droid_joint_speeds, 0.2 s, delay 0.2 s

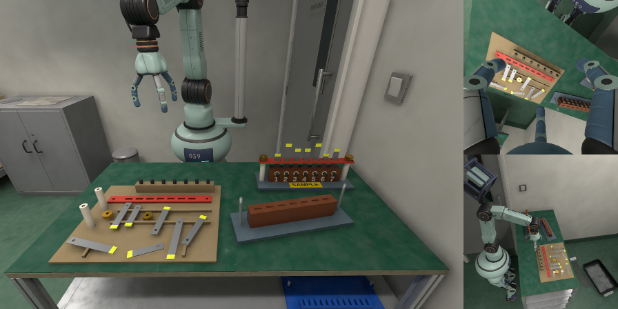R joints 13 -5 110 2 72 -103, 347 -74 319, -4 3 -100, 2 100 3, 124, tips 0 -70 147, 61 35 147, -61 35 147. Torso joints 313. Base. Camera 1040 156 493, -88 1 -47, 1 100 0

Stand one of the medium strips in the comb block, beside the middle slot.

[-0.42, 0.46, -0.27, 0.08, 0.02, 0.55, 0.33, 0.000, 0.021, -0.002, -0.033, -0.020, -0.002, 0.033, -0.020, -0.002, 0.000, 0.000, 0.000, 0.00]
